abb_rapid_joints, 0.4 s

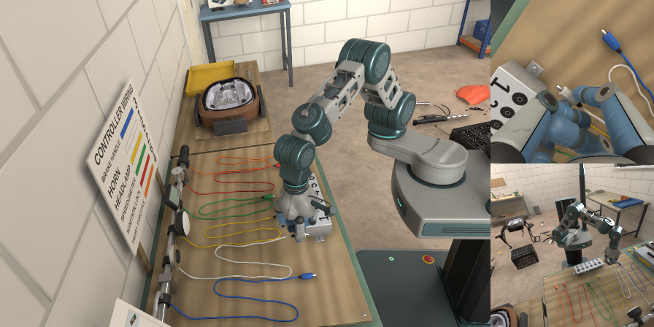R joints 39 -90 32 88 0 60 42, 464 236 70, 0 0 -100, 99 16 0, 0, tips 0 18 133, 13 0 159, 0 -20 97, -15 0 160. Torso joints 541. Base. Camera 439 866 790, 17 -78 -60, -98 -12 -12
MoveAbsJ [38.8,-89.7,32.3,88.0,-0.2,59.5,42.2], vmax, fine, tool0;
g_MoveTo 0.0;
Set_thumb [0.0,18.3,132.7];
Set_index [13.4,0.0,159.0];
Set_middle [0.0,-19.6,97.1];
Set_ring [-14.6,0.0,159.9];
Set_torso [541.0];
Set_base [0.0,0.0,0.0];

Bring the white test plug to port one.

MoveAbsJ [44.0,-91.4,24.4,93.6,0.6,61.9,26.3], vmax, fine, tool0;
Set_thumb [0.0,25.1,126.4];
Set_index [3.0,0.0,153.8];
Set_middle [0.0,-23.4,98.0];
Set_ring [-3.4,0.0,154.7];
